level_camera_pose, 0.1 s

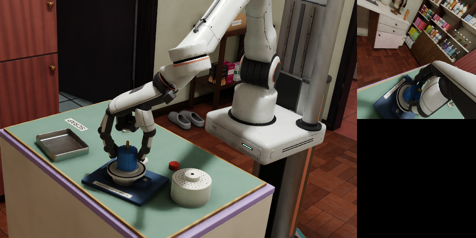R -83 568 1023, 0 100 0, -97 0 24, 48, tips 22 31 177, 34 100 178, 9 101 178, -14 57 93, -30 56 85. Base. Camera 671, 3 42 91, 100 -8 0
R479642506500600500403500524048t500500500i500500500m500500500r500500500l500500500 B500500500

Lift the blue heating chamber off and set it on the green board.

R479642506500600500403500524032t500510498i499494499m500495499r499501499l500500498
